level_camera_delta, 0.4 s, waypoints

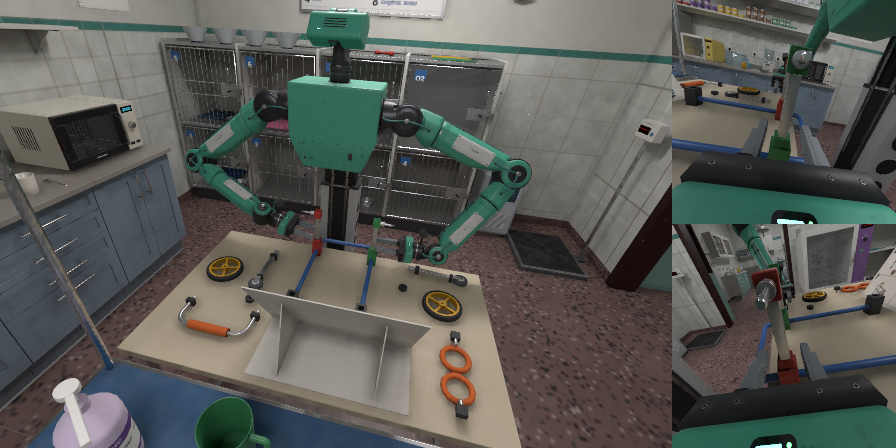R -60 662 1007, 95 23 -21, -22 0 -98, 47. L 200 666 949, -98 0 22, 22 -1 98, 47. Base. Camera 761, 3 52 85, 100 -5 0

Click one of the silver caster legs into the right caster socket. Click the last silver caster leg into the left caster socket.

R426502476505501523500 L533500491520498486500 B500500500
